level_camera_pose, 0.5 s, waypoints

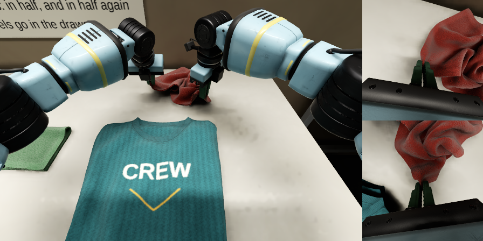R 77 349 465, 0 99 11, 62 -9 78, 6. L -111 348 540, 0 89 46, 100 0 0, 5. Base. Head 0 46. Camera 1217, 0 72 70, 100 0 0
R519587366500599511562491578006 L472587385500589546600500500005 B500500500 E500500

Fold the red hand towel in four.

R524572366499597523549480585007 L470572382500589545600501500007
